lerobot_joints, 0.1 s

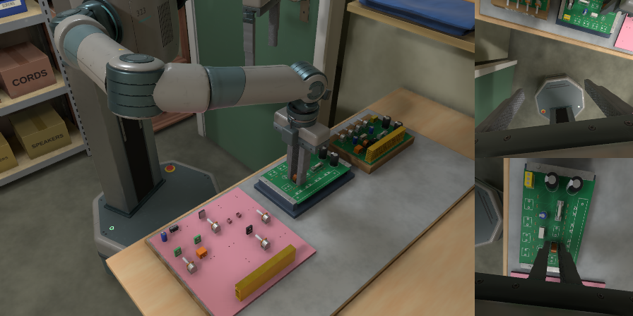R joints 100 34 -107 90 -81 79 -14, 666 -207 65, 0 0 -100, 92 -38 0, 19. L joints 109 17 -82 109 -68 96 -85, 472 -2 264, 0 0 -100, 0 -100 0, 128. Torso joints 596. Base. Camera 909 -940 753, -37 67 -64, 88 47 -2
{"right_j1.pos": 100.3, "right_j2.pos": 33.9, "right_j3.pos": -107.5, "right_j4.pos": 89.5, "right_j5.pos": -81.4, "right_j6.pos": 78.5, "right_j7.pos": -14.1, "right_grip.pos": 15, "left_j1.pos": 109.5, "left_j2.pos": 16.9, "left_j3.pos": -82.1, "left_j4.pos": 108.8, "left_j5.pos": -67.9, "left_j6.pos": 96.4, "left_j7.pos": -85.5, "left_grip.pos": 100, "t1.pos": 595.9, "forward.pos": 0.0, "left.pos": 0.0, "turn_left.pos": 0.0}

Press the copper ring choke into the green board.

{"right_j1.pos": 100.5, "right_j2.pos": 34.0, "right_j3.pos": -107.4, "right_j4.pos": 89.7, "right_j5.pos": -81.3, "right_j6.pos": 78.7, "right_j7.pos": -14.0, "right_grip.pos": 18, "left_j1.pos": 109.6, "left_j2.pos": 16.9, "left_j3.pos": -82.0, "left_j4.pos": 109.1, "left_j5.pos": -67.9, "left_j6.pos": 96.4, "left_j7.pos": -85.2, "left_grip.pos": 100, "t1.pos": 596.2, "forward.pos": 0.0, "left.pos": -0.1, "turn_left.pos": 0.0}
